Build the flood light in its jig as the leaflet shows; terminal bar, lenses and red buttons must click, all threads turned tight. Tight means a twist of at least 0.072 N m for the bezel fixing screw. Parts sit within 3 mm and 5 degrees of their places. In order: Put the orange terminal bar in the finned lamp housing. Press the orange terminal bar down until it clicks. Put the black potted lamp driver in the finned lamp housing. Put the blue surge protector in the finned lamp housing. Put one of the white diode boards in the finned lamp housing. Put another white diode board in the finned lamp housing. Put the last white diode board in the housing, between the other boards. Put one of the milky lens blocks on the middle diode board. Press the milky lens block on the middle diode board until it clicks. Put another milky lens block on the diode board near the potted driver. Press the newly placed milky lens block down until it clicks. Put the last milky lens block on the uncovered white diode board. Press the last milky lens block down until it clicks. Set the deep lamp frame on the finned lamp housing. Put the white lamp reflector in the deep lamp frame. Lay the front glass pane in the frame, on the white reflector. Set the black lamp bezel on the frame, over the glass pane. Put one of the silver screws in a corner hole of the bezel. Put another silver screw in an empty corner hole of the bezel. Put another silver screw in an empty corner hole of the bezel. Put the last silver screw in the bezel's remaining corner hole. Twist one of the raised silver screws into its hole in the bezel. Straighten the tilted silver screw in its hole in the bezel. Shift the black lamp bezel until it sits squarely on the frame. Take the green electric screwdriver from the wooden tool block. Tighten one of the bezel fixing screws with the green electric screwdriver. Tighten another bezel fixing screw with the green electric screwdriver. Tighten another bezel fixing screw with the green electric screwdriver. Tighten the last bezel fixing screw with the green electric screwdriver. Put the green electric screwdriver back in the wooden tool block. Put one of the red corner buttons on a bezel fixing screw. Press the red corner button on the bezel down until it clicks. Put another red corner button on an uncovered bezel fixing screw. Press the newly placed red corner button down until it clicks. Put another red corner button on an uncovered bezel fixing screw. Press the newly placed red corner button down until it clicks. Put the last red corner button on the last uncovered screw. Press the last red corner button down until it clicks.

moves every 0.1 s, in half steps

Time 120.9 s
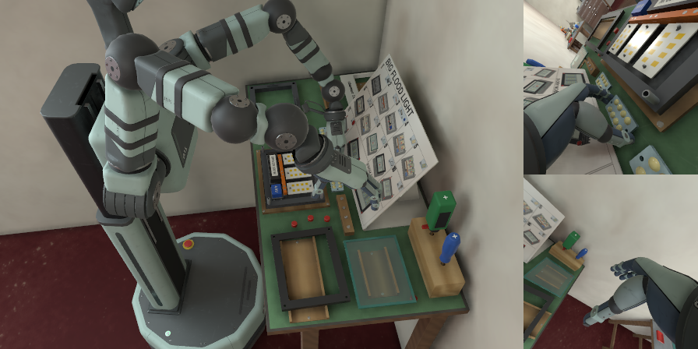C550 R523662371499600500599501490080t513490603i518589604m503590605r489590602e439610406 L535768490500600498492502600067t512502604i520422605m506422605r492465551e498664523

L497484500499496499500
L496468498499492499500
L489456494500478500500
L482450489501458501500
L474452483503442500500
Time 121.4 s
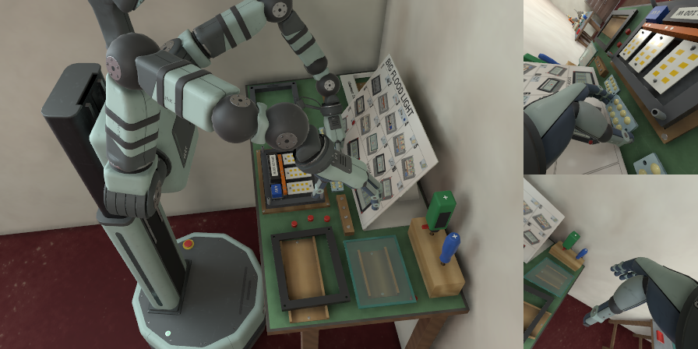C550 R523662372499600500599501490080t513490603i518589604m503590605r489590602e439610406 L534760489500600498476502597067t512501604i520422605m506421605r492465550e495655524

L467454478503434500500
L459460472503430500500
L454466469501428501500
L450474467503428503500
L450480464503428503500t501494501i500503501m499503501
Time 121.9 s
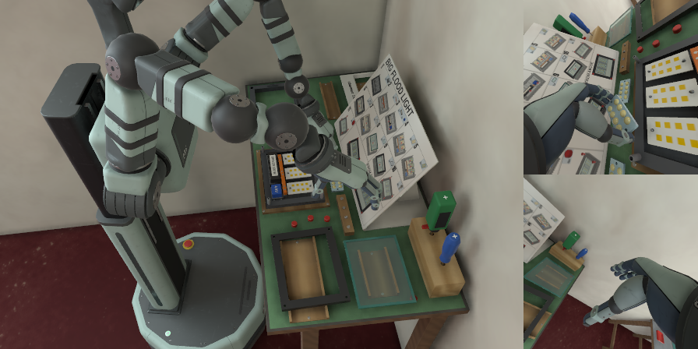C550 R523662372499600500599501490080t513490603i518589604m503590605r489590602e439610406 L523751482499600500424500565067t512501604i520422605m506421605r492465550e488639519

L451490466503432503500e497468409
L454498469501436501500e501484405
L456504472501440501500e506498401
L459510472501442501500e504510381
L463516477500444500500e495520362
